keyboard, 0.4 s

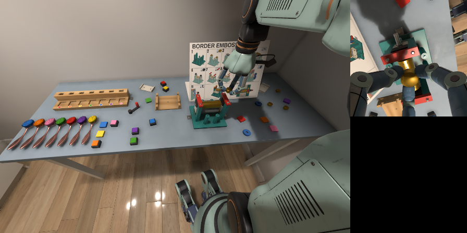R 220 310 374, 4 100 -2, -67 2 -74, 19, tips 0 -16 147, 16 9 146, -15 9 146. Base. Camera 507, 0 80 60, 100 0 0

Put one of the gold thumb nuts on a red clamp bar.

> a86 f5 w21 k1 q26 x15
